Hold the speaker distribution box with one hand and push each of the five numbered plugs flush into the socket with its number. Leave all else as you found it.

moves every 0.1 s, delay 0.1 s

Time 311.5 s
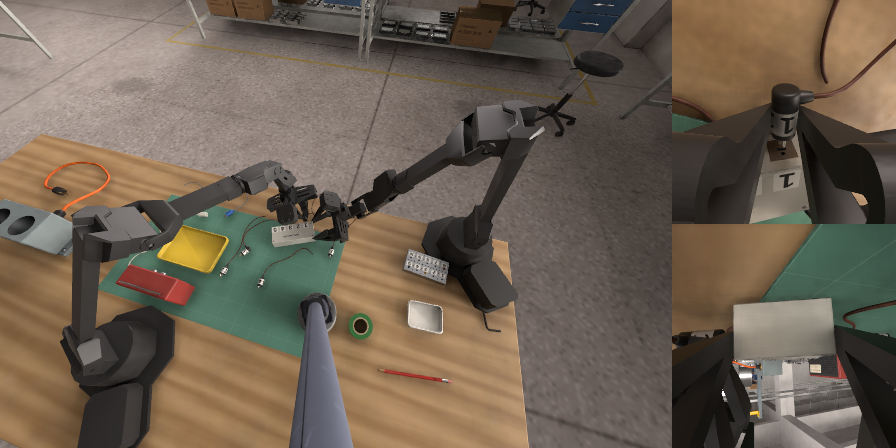C560 R481660331417554486519504402056 L475662344528595485595475517013

R502502508501502499500 L510479494503501496500
R504504511500503498500 L511477494503502496500
R505506513500504497500 L513476492503503496500
R505506514 L513475493
hold
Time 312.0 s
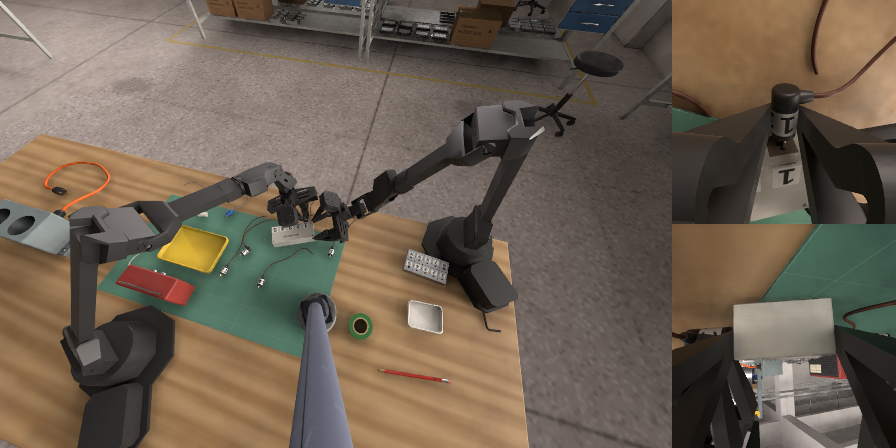C560 R481660331417554486519504402056 L475662343528595485595475517013

R504505513 L511480494503502497500
R504505512500503498500 L509485494502502497500
L509486494
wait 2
R508510522500506496500 L518485481500505498500
R512515532500509494500 L526483467499507499500
R513515543500513494500 L533482452498510500500
R514515553500516494500 L539481442498512500500
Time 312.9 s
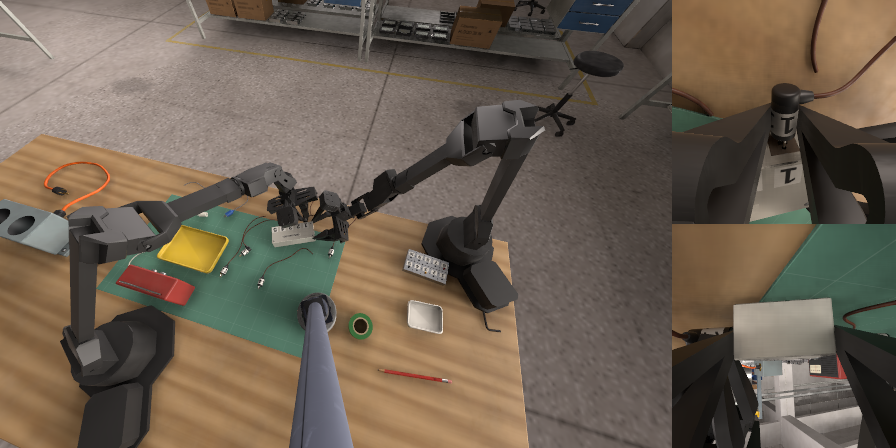C560 R481660331417554486520504402056 L475662343527595485595475517013

R514514555 L540481440498514500500
L540482441498514500500
L540488442497514500500
L539493443496513500500
